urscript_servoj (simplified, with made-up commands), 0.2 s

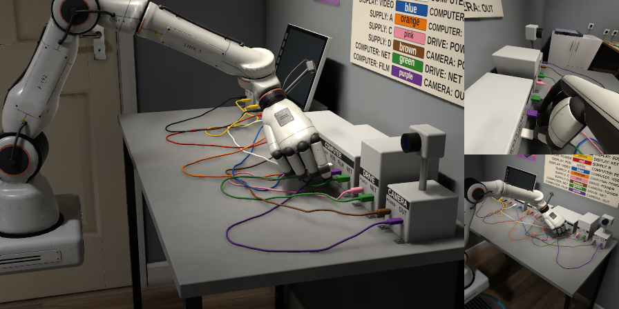R joints 9 20 95 -64 57 113, 720 -225 830, 47 -3 -88, -14 -99 -4, 0, tips 24 51 154, 26 83 156, 10 59 102, -14 59 91, -30 54 82. Torso joints 290. Base. Camera 193 -1503 1327, 23 92 -31, 97 -24 -1
servoj([0.1509, 0.3505, 1.6655, -1.1229, 1.0014, 1.9653])
rq_move(255)
set_thumb([0.024, 0.051, 0.154])
set_index([0.026, 0.083, 0.156])
set_middle([0.010, 0.059, 0.102])
set_ring([-0.014, 0.059, 0.091])
set_little([-0.030, 0.054, 0.082])
set_torso([0.290])
set_base([0.000, 0.000, 0.0000])

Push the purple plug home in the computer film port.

servoj([0.1504, 0.3508, 1.6625, -1.1218, 1.0056, 1.9606])
rq_move(248)
set_thumb([0.025, 0.048, 0.155])
set_index([0.025, 0.085, 0.156])
set_middle([0.009, 0.060, 0.103])
set_ring([-0.014, 0.058, 0.093])
set_little([-0.030, 0.055, 0.085])
set_base([0.000, 0.000, 0.0002])
